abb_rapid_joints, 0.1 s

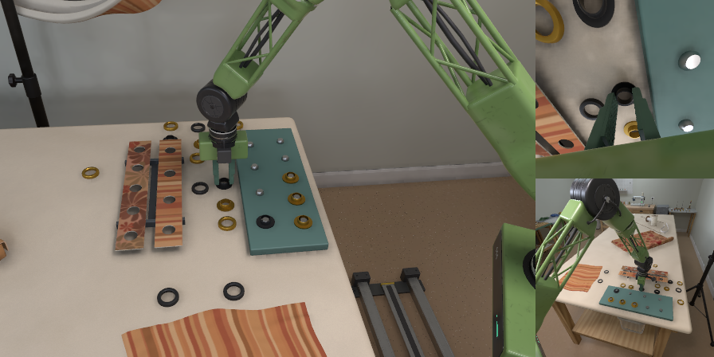R joints 3 42 107 0 31 60, 835 -41 5, 0 0 -100, -89 -46 0, 25. Torso joints 666. Base. Camera 436 830 784, 24 -74 -62, -94 -34 4
MoveAbsJ [3.0,42.2,106.6,-0.2,31.2,59.5], vmax, fine, tool0;
g_MoveTo 24.8;
Set_torso [665.8];
Set_base [0.0,0.0,0.0];

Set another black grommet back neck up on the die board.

MoveAbsJ [3.0,41.3,106.4,-0.2,32.2,59.6], vmax, fine, tool0;
g_MoveTo 15.0;
Set_base [0.0,0.1,0.0];
